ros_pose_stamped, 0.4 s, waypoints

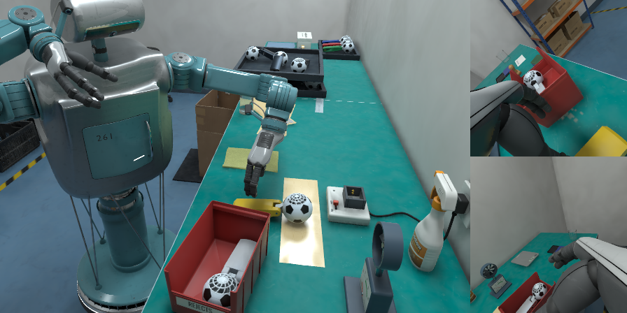R 417 -75 411, 43 71 -56, 84 -54 -3, 96, tips 15 -12 123, 21 106 124, 4 106 125. L 551 220 137, -8 0 -100, -56 83 4, 72, tips 15 -3 125, 21 -90 125, 5 -90 126. Camera 1132 -248 649, -71 49 -51, 57 82 0
right_pose: {position: {x: 0.4168, y: -0.0747, z: 0.4108}, orientation: {x: -0.778, y: -0.419, z: -0.405, w: 0.237}}
right_gripper: {position: 0.0960}
right_thumb: {thumb_x: 0.0150, thumb_y: -0.0120, thumb_z: 0.1231}
right_index: {index_x: 0.0212, index_y: 0.1056, index_z: 0.1243}
right_middle: {middle_x: 0.0040, middle_y: 0.1063, middle_z: 0.1253}
left_pose: {position: {x: 0.5513, y: 0.2205, z: 0.1372}, orientation: {x: 0.293, y: -0.955, z: -0.011, w: 0.039}}
left_gripper: {position: 0.0719}
left_thumb: {thumb_x: 0.0149, thumb_y: -0.0033, thumb_z: 0.1245}
left_index: {index_x: 0.0208, index_y: -0.0904, index_z: 0.1252}
left_middle: {middle_x: 0.0045, middle_y: -0.0900, middle_z: 0.1257}

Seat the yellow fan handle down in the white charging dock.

right_pose: {position: {x: 0.4169, y: -0.0748, z: 0.4105}, orientation: {x: -0.778, y: -0.418, z: -0.404, w: 0.237}}
left_pose: {position: {x: 0.5306, y: 0.2482, z: 0.0857}, orientation: {x: 0.375, y: -0.925, z: 0.026, w: 0.055}}
left_thumb: {thumb_x: 0.0150, thumb_y: -0.0032, thumb_z: 0.1245}
left_index: {index_x: 0.0208, index_y: -0.0905, index_z: 0.1252}
left_middle: {middle_x: 0.0046, middle_y: -0.0902, middle_z: 0.1257}
